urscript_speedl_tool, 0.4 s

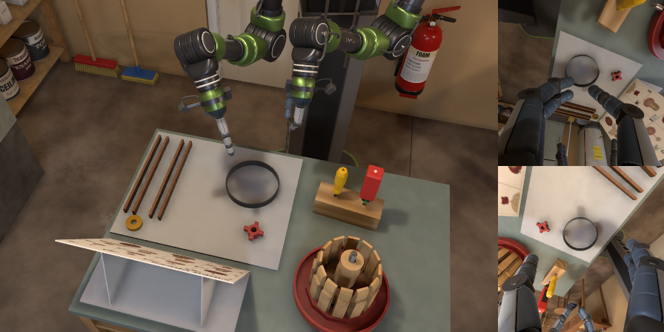R -73 932 827, 11 99 4, -36 0 93, 126, tips 0 -75 146, 12 74 147, -12 74 147. L 116 933 863, -13 99 1, 1 1 -100, 21, tips 0 20 146, 12 -18 146, -12 -18 147. Base. Camera 1233, 0 80 60, 100 0 0

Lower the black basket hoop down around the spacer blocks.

speedl(in_tool([0.005, 0.002, 0.001, 0.00, 0.00, 0.00]), a=5) # right
rq_move(0) # right
set_thumb([0.000, 0.000, 0.000]) # right
set_index([0.000, 0.000, 0.000]) # right
set_middle([0.000, 0.000, 0.000]) # right
speedl(in_tool([-0.005, -0.001, 0.001, 0.00, 0.00, 0.00]), a=5) # left
rq_move(213) # left
set_thumb([0.000, 0.000, 0.000]) # left
set_index([0.000, 0.000, 0.000]) # left
set_middle([0.000, 0.000, 0.000]) # left
set_base([0.000, -0.002, -0.004])
